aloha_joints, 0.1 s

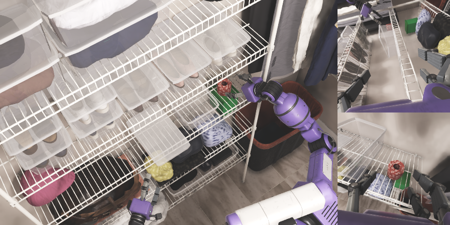R joints 46 59 1 101 -125 80 14, 674 -355 1243, 76 11 -64, 15 -99 0, 96. L joints 34 88 -49 111 -135 -29 -60, 548 211 1158, 64 -77 0, 0 0 -100, 128. Torso joints 537. Camera -124 416 2735, 49 -25 -84, -55 -83 -8
[0.597, 1.531, -0.861, 1.944, -2.354, -0.506, -1.049, 1.00, 0.803, 1.024, 0.014, 1.756, -2.182, 1.396, 0.236, 0.75, 0.537]

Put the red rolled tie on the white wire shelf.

[0.595, 1.531, -0.861, 1.945, -2.352, -0.505, -1.051, 1.00, 0.640, 1.071, 0.173, 1.902, -2.068, 1.385, 0.198, 1.00, 0.537]
